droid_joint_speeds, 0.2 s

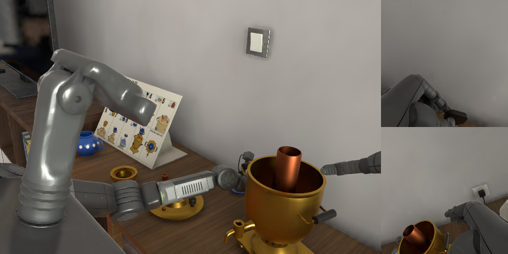R joints 90 66 -16 112 -87 83 -93, 495 -264 405, 24 84 -48, 95 -31 -7, 96, tips 15 -12 123, 21 106 124, 4 106 125, -13 107 122, -28 104 102. L joints 74 9 -39 51 59 -27 53, 817 8 61, 28 -88 -38, -95 -30 0, 0, tips 15 -34 125, 16 -54 126, 6 -44 74, -10 -40 66, -21 -39 60. Torso joints 106. Camera -2 -432 652, 61 69 -39, 76 -65 4

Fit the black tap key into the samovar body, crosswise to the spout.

[0.00, 0.00, 0.00, 0.00, 0.00, 0.00, 0.00, 0.00, 0.000, 0.000, 0.000, 0.000, 0.000, 0.000, 0.000, 0.000, 0.000, 0.000, 0.000, 0.000, 0.000, 0.000, 0.000, 0.00, 0.00, 0.00, 0.00, 0.00, 0.00, 0.00, 1.00, 0.001, -0.046, -0.014, 0.008, 0.048, -0.024, 0.000, 0.000, -0.016, 0.000, -0.001, -0.017, 0.004, 0.000, -0.015, 0.000]
